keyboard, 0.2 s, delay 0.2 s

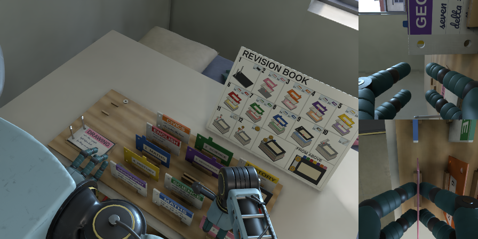R 172 797 327, 0 100 1, 54 -1 84, 0, tips 19 -7 131, 19 7 131, -19 7 131, -19 -8 131. L -153 822 524, 55 6 84, -4 100 -4, 16, tips 19 16 131, 19 -16 131, -19 -16 131, -19 17 131. Base. Camera 897, 7 77 64, 100 -9 0

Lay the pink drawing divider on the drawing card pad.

R> a26 r28 w20 k2 e1 j3 thumb 0 1 -1 index 0 -1 -2 middle 0 -1 -2 ring 0 2 -2 L> a7 r9 s1 i7 e3 l3 x1
